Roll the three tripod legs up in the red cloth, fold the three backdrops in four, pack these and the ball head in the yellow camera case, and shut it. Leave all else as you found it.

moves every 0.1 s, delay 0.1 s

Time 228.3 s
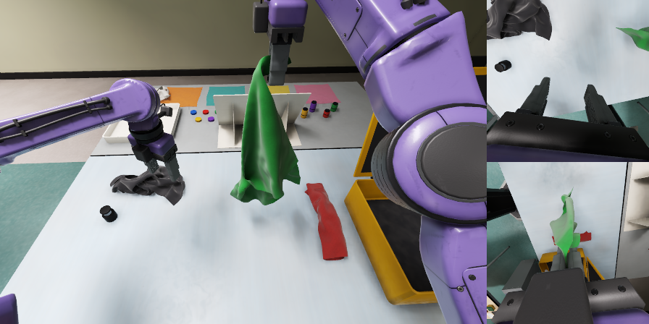C545 R519549350500600500494500600007e548537283 L451612345500600500591499460060e390557288 E509546

hold
hold
L500500499500498500500
L499500499500496499500
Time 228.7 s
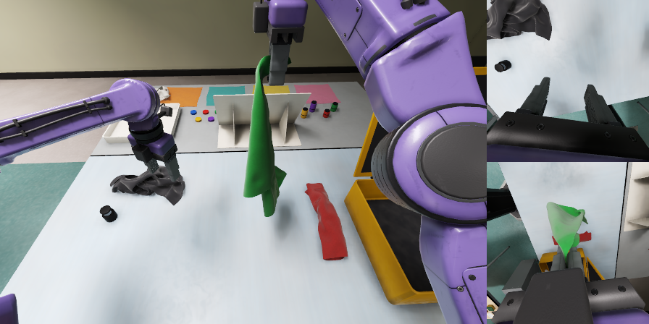C545 R519549350500600500494500600007e548537283 L451612345500600500591499460060e390557288 E509546

L498500499499493497500
L496500498498490496500
L495500498497486494500
L494500497497483493500
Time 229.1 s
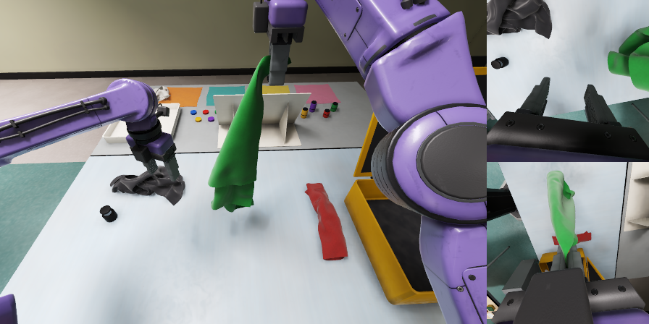C545 R519549350500600500494500600007e548537283 L450612345503600499594497465060e389557287 E509546

L495500497496482492500
L495500497496482492500
L496500498496482493500
L496500498497482493500
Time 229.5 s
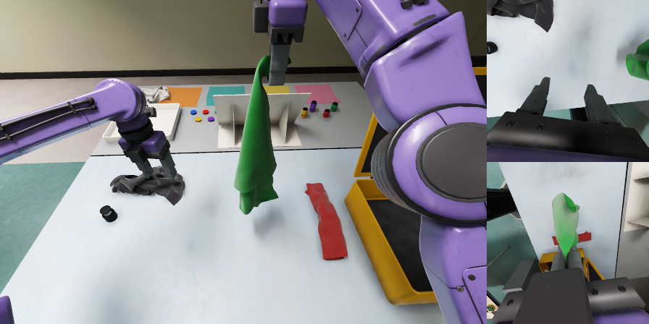C545 R519549350500600500494500600007e548537283 L449612344512599496598488484060e386559284 E509546

L497501498497482493500
L497501498496482492500
L497501499496481492500
L498501499496481492500
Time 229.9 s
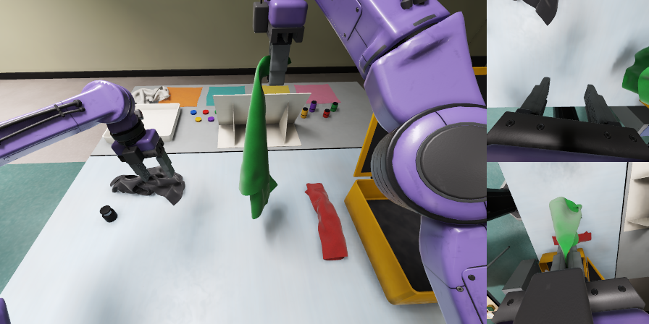C545 R519549350500600500494500600007e548537283 L448612344520598496598480505060e383561281 E509546

L498501499497482492500
L499501499497482492500
L499501499497482492500
L500501500496482492500
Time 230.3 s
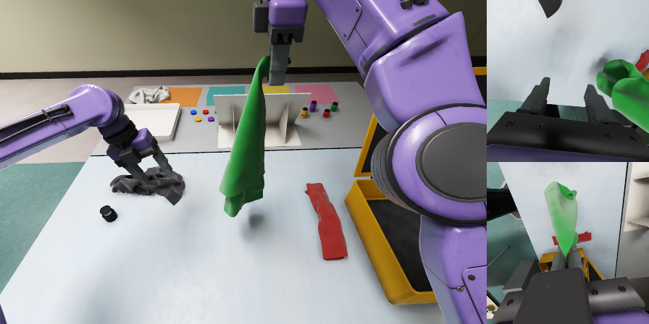C545 R519549350500600500494500600007e548537283 L447612343530595497592472526060e381564277 E509546

L500501500496482493500
L501501500496482492500
L502501500495483492500
L502501500493485490500
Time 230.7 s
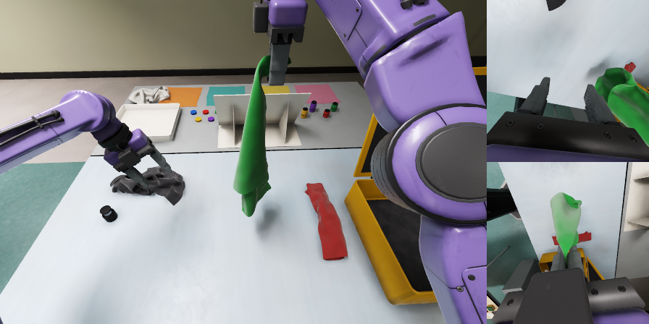C545 R519549350500600500494500600007e548537283 L447613343538592500582466546060e379566274 E509546

L503501499491487489500
L503502499489488488500
L504503499488489488500
L505503499488490488500
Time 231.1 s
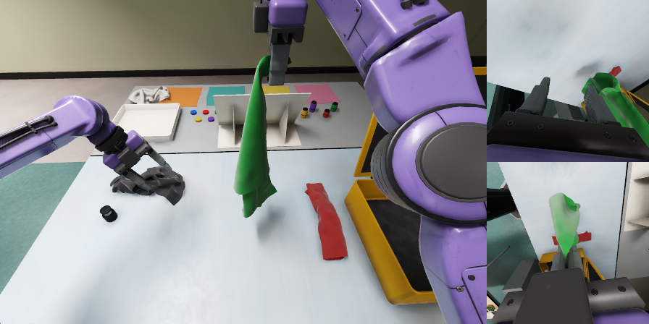C545 R519549350500600500494500600007e548537283 L447613343547588500571462560060e377568272 E509546

L505503499488490487500
L505503499488490487500
L505504499488489487500
L506505500488489487500
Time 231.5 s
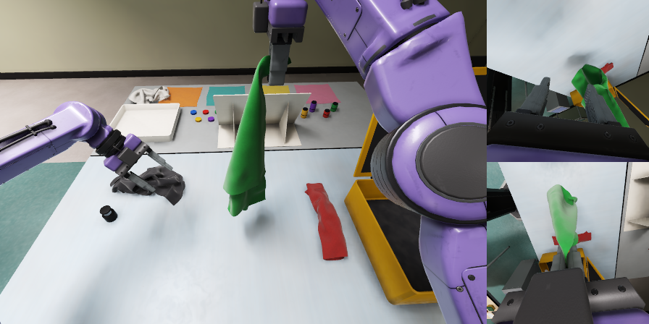C545 R519549350500600500494500600007e548537283 L449614343561579494556462574060e377569271 E509546

L507505499489489487500
L507505500489490487500
L507506500489490487500
L507506500488490487500
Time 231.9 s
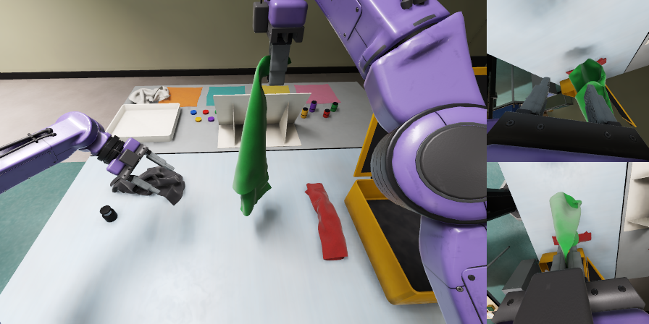C545 R519549350500600500494500600007e548537283 L451616343573568493541466585060e377571271 E509546

L508507500488489487500
L508507501488489488500
L509507501488489488500
L509507501488490487500
